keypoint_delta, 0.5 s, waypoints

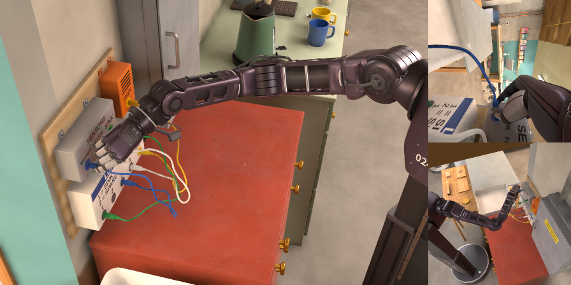R -238 721 748, -74 67 2, -19 -18 -97, 1, tips 13 30 104, 13 49 105, 6 38 53, -8 36 47, -18 35 42. Base. Camera 991, 0 66 75, 100 0 0

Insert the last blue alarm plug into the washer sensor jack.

R495500502498500496500502505t503527486i506471484m500500500r500499500l500500500 B500500500
